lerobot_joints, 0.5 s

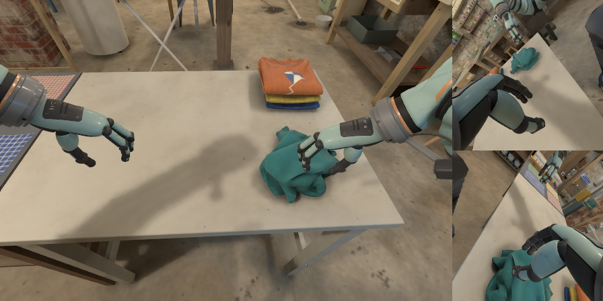R joints 47 54 0 128 132 -120 33, 426 -192 128, 0 0 -100, 33 94 0, 32, tips 13 18 104, 18 62 105, 4 62 105. L joints 96 92 -66 125 137 -65 -5, 439 179 159, 0 1 -100, -26 97 1, 40, tips 13 -13 104, 18 -66 105, 4 -66 105. Torso joints 140. Base. Head -3 35. Camera 219 -5 441, 63 -4 -78, -5 -100 1
{"right_j1.pos": 47.2, "right_j2.pos": 53.8, "right_j3.pos": 0.4, "right_j4.pos": 128.2, "right_j5.pos": 131.7, "right_j6.pos": -120.1, "right_j7.pos": 32.8, "right_grip.pos": 39, "right_thumb_x.pos": 12.8, "right_thumb_y.pos": 17.8, "right_thumb_z.pos": 104.4, "right_index_x.pos": 17.8, "right_index_y.pos": 61.7, "right_index_z.pos": 105.4, "right_middle_x.pos": 3.7, "right_middle_y.pos": 62.4, "right_middle_z.pos": 105.1, "left_j1.pos": 95.5, "left_j2.pos": 91.6, "left_j3.pos": -65.5, "left_j4.pos": 125.1, "left_j5.pos": 137.0, "left_j6.pos": -65.3, "left_j7.pos": -4.5, "left_grip.pos": 50, "left_thumb_x.pos": 12.7, "left_thumb_y.pos": -13.1, "left_thumb_z.pos": 104.4, "left_index_x.pos": 17.7, "left_index_y.pos": -65.6, "left_index_z.pos": 105.5, "left_middle_x.pos": 3.5, "left_middle_y.pos": -65.6, "left_middle_z.pos": 105.1, "t1.pos": 139.7, "forward.pos": 0.0, "left.pos": 0.0, "turn_left.pos": 0.0, "pan.pos": -3.0, "tilt.pos": 35.4}

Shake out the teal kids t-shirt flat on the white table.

{"right_j1.pos": 40.0, "right_j2.pos": 55.3, "right_j3.pos": 6.7, "right_j4.pos": 126.7, "right_j5.pos": 122.7, "right_j6.pos": -118.7, "right_j7.pos": 36.6, "right_grip.pos": 41, "right_thumb_x.pos": 12.8, "right_thumb_y.pos": 16.7, "right_thumb_z.pos": 104.4, "right_index_x.pos": 17.8, "right_index_y.pos": 61.7, "right_index_z.pos": 105.5, "right_middle_x.pos": 3.7, "right_middle_y.pos": 62.0, "right_middle_z.pos": 104.5, "left_j1.pos": 95.4, "left_j2.pos": 91.5, "left_j3.pos": -65.6, "left_j4.pos": 125.1, "left_j5.pos": 136.9, "left_j6.pos": -65.2, "left_j7.pos": -4.6, "left_grip.pos": 50, "left_thumb_x.pos": 12.8, "left_thumb_y.pos": -12.7, "left_thumb_z.pos": 104.4, "left_index_x.pos": 17.6, "left_index_y.pos": -65.6, "left_index_z.pos": 105.5, "left_middle_x.pos": 3.6, "left_middle_y.pos": -65.7, "left_middle_z.pos": 105.1, "t1.pos": 140.3, "forward.pos": 0.1, "left.pos": -0.1, "turn_left.pos": 0.0, "pan.pos": -3.0, "tilt.pos": 35.4}
